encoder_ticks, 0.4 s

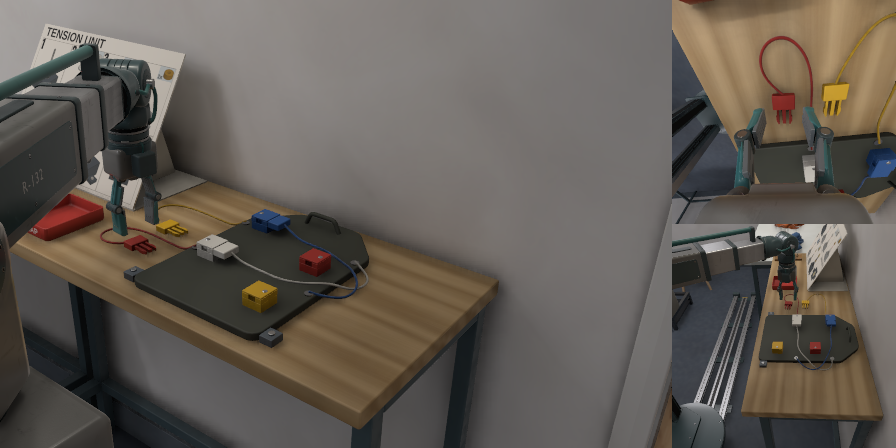R joints -34 87 80 80 0 -87 129, 564 348 49, 0 0 -100, 100 -9 0, 48. Torso joints 667. Camera -114 -514 556, 74 51 -43, 58 -81 4
1660,3040,80,80,2047,1058,3520,48,667

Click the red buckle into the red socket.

1654,3013,83,83,2047,1086,3526,48,667
